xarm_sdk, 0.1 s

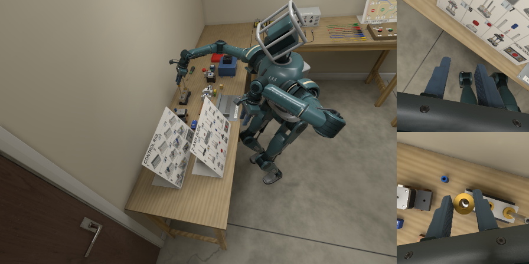R 561 -448 1039, 50 -4 -87, -8 -100 0, 29. L 381 217 1160, 30 -6 -95, -19 -98 0, 35. Base. Camera 717 807 1912, -11 -64 -76, -92 35 -16
right.set_servo_cartesian([561.4, -447.5, 1039.0, -180.0, -29.9, -4.7])
right.set_gripper_position(222)
left.set_servo_cartesian([381.2, 216.9, 1159.6, 179.8, -18.0, -10.8])
left.set_gripper_position(271)
base.move(0.0, 0.0, 0.0)

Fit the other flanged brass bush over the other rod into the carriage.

right.set_servo_cartesian([563.6, -447.8, 1030.0, -180.0, -30.1, -4.7])
right.set_gripper_position(0)
left.set_servo_cartesian([380.9, 216.7, 1159.7, 179.8, -18.0, -10.8])
base.move(-0.1, 0.1, 0.0)
